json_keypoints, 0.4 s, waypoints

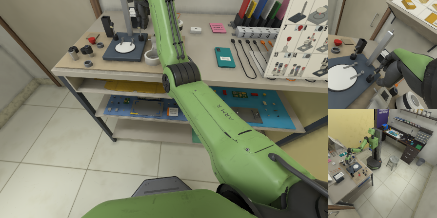R 765 18 116, 26 8 -96, 92 27 27, 31, tips 14 24 124, 23 70 125, 6 70 125, -10 40 66. Base. Camera 122 -8 366, 57 -6 -82, -11 -99 0
{"arm": {"points": [734.1, 8.6, 231.9, 741.7, 11.4, 109.4, 789.1, 25.4, 123.5], "thumb": [14.4, 23.6, 124.3], "index": [23.3, 69.9, 125.0], "middle": [6.4, 70.2, 125.3], "ring": [-9.8, 40.2, 66.1]}, "base": [0.0, 0.0, 0.000]}

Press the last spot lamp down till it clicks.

{"arm": {"points": [734.4, 9.4, 223.5, 741.8, 12.2, 101.0, 789.8, 26.3, 115.2], "thumb": [14.6, 23.4, 124.3], "index": [23.3, 69.8, 125.0], "middle": [6.3, 71.0, 125.2], "ring": [-9.8, 40.2, 66.2]}}
